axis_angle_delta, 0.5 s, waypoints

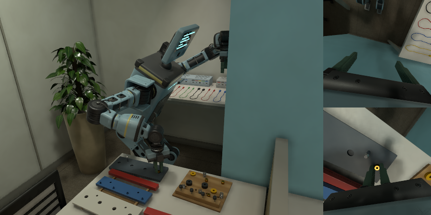R 300 -526 781, 0 0 -100, 73 68 0, 14. L 476 166 1146, 0 0 -100, 0 100 0, 110. Base. Camera 765 -1444 1547, -39 84 -38, 91 41 -5

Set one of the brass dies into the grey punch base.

right position: 0.0 0.0 0.0; rotation: 0.04 -0.15 0.99 0.4; gripper: 2.4
left position: 0.0 0.0 0.0; rotation: -0.02 -0.92 -0.40 0.1
base: 0.0 0.0 0.0
